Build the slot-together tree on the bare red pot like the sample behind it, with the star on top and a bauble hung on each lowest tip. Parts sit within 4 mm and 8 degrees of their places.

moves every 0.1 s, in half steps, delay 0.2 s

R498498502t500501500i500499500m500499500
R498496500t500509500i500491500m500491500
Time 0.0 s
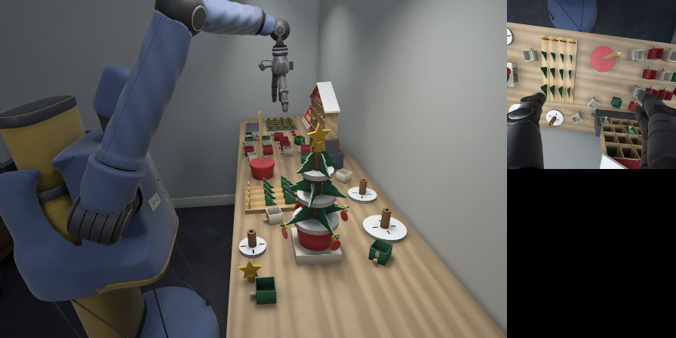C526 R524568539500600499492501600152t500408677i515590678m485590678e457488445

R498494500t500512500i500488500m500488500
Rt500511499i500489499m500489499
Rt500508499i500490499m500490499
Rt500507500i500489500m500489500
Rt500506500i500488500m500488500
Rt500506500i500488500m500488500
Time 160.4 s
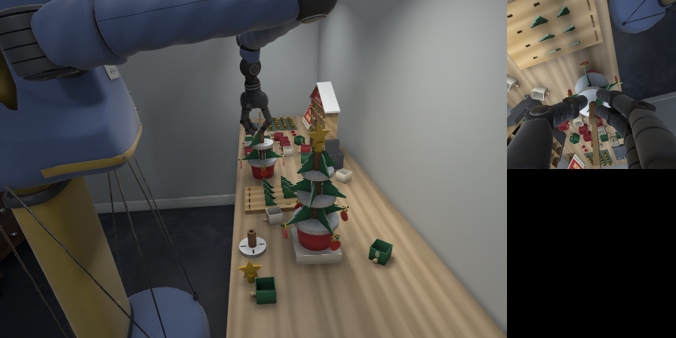C526 R500595529501597525402496519013t500482676i515517678m485517678e528485408

R535530444500438498500
R529528453500448498500
R526526459498452498500
R526526457498452498500
R532532450500444498500e496498474
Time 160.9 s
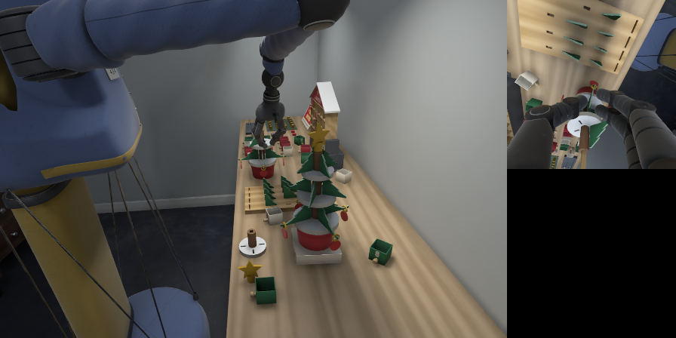C526 R510603515489597522406497465013t500482676i515517678m485517678e527488392

R537542443500434498500e497496485
R537546443500430498500e499498496
R535548446500428498500e501498506
R529546455500434498500e502498519
R522538464500444498500
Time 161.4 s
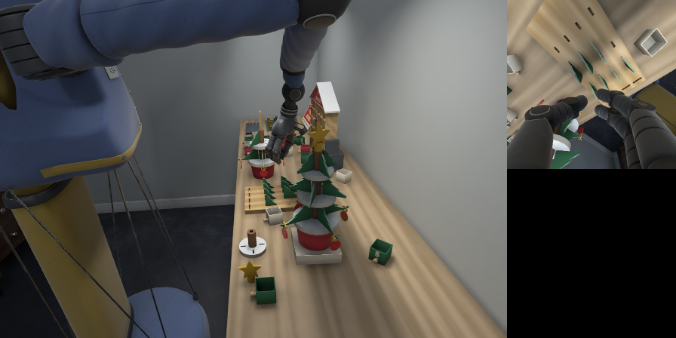C526 R520615499478597513444499417013t500482676i515517678m485517678e527487389

R516534475500454498500
R512530482500462498500
R510536482498460498500
R513542480500456498500
R510540484500466498500
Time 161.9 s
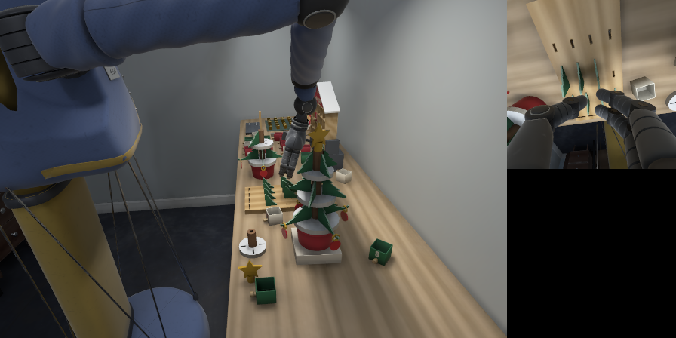C526 R525626491475597503485500401013t500482676i515517678m485517678e528487396

R507538489500478498500
R501540496
R498544500
R498542502498500500500e504528517
R498534502e502524519
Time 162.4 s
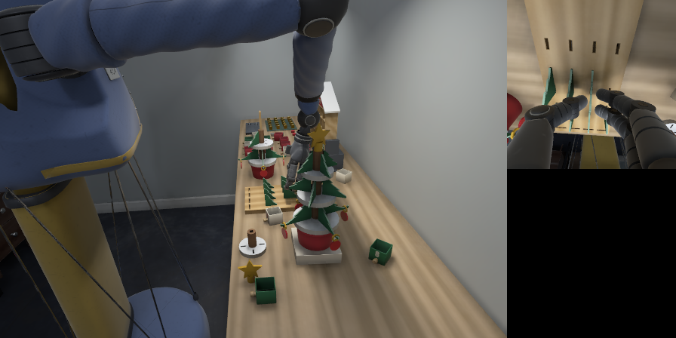C526 R527638489475597499504500400013t500482676i515517678m485517678e529492401

R498518502e503514507
R496504501
R498496502
hold
hold
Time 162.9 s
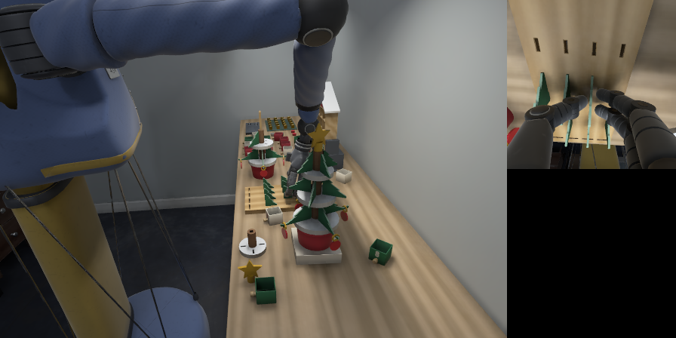C526 R527643489475597499504500400013t500482676i515517678m485517678e529495403

hold
Rt500503500i500496500m500496500
Rt500504500i500495500
Rt500504500i500495500m500496500
Rt500504500i500495500m500495500
R497498503t500504500i500495500
R497496503t500504500i500495500m500495500
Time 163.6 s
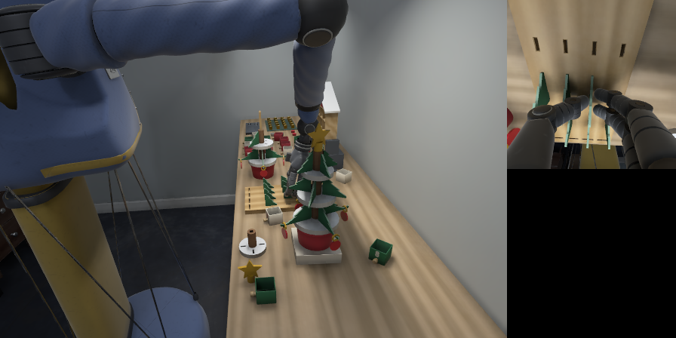C526 R527643489475597499504500400005t500486676i515513678m485513678e529495403

R498488502t500503499i500497499m500498499
R498480502t500510495i500492496m500492496
R498468502t500518491i500486493m500487494
R498456502t500520490i500485493m500485493
R498446502i500484493m500484493
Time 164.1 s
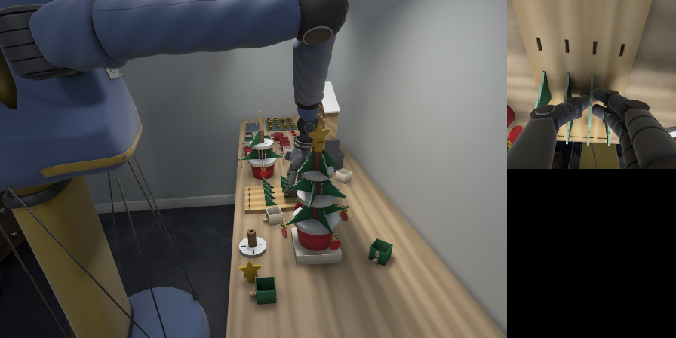C526 R527640489475597499504500400000t500488676i515510678m485510678e529492402

R498442502
R498448502
R498456502m500485493
R495450513500504500500
R492440525500508500500e495470503
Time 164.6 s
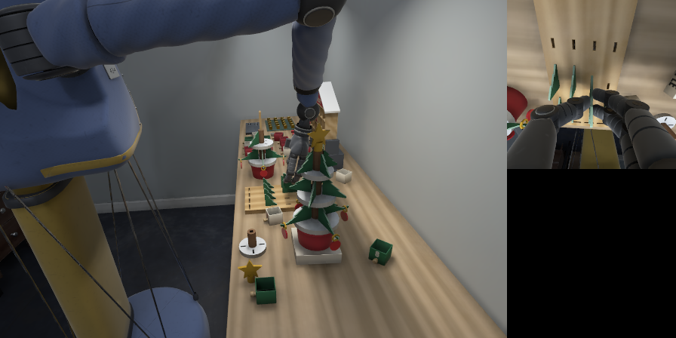C526 R527627489476597499504500400000t500489676i515509678m485510677e528484399

R488438542500516502500e496474516
R485444556498522502500
R486458552498520502500
R488472544500516500500
R487472550500520500500
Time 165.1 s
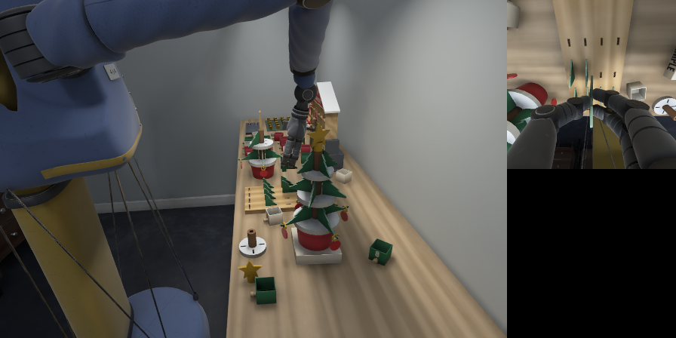C526 R525612499475597501491499400000t500489676i515509678m485510677e527477402

R484464564498526500500
R478456579498532502500
R474454586500536502500
R477464573500530500500e500500535
R482474553500524500500
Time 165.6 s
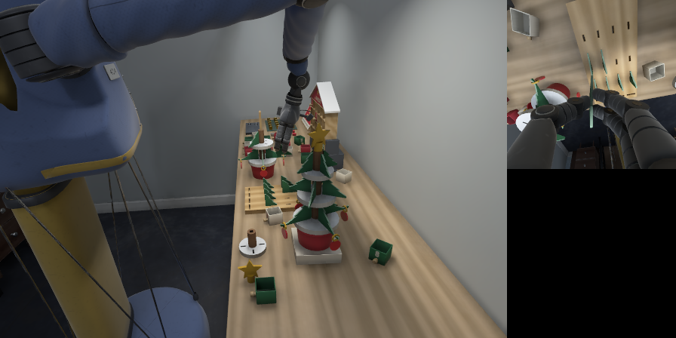C526 R520603516476597506467498406000t500489676i515509678m485510677e527478411

R483476549500522500500
R482476551500524502500
R479476559500526502500
R474482562500526502500
R476492550498522500500
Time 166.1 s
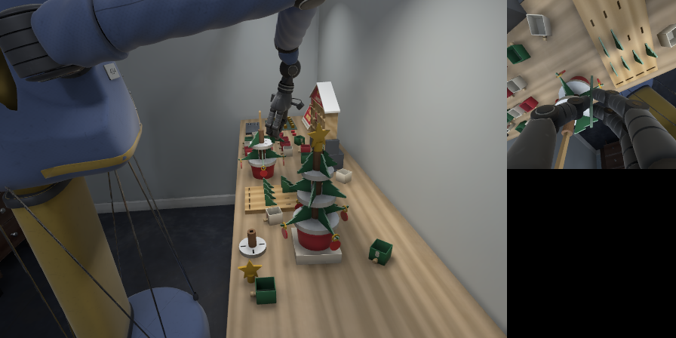C526 R516596532477597511445497417000t500489676i515509678m485510677e527478419

R481502537500516500500
R484512525500510500500
R486520517500506500500
R487524513500504500500
R490524510
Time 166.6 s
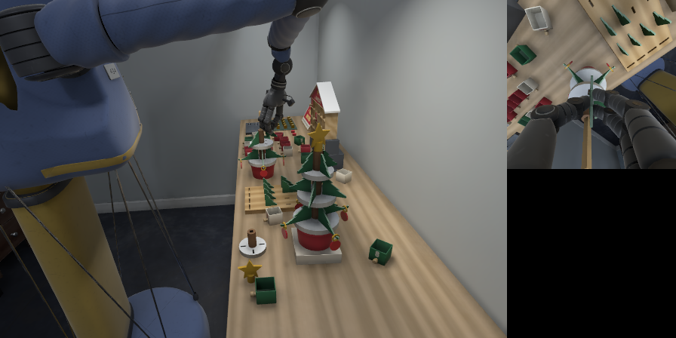C526 R511597543479597514432496427000t500489676i515509678m485510677e527482426

R492516506
hold
hold
hold
hold
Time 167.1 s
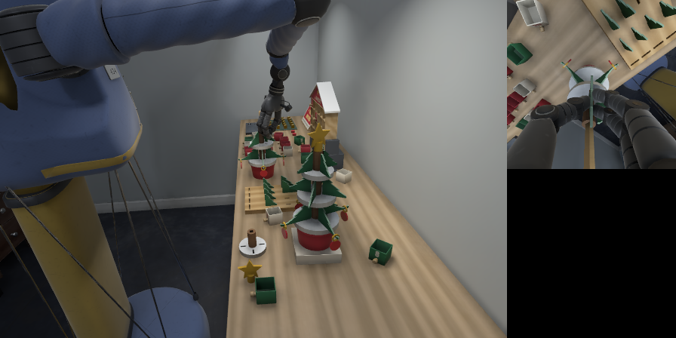C526 R509601544479597514431496427000t500489676i515509678m485510677e527485428

R498500502
R497504503498504500500
R497506505
R495508505498504502500
R496508501
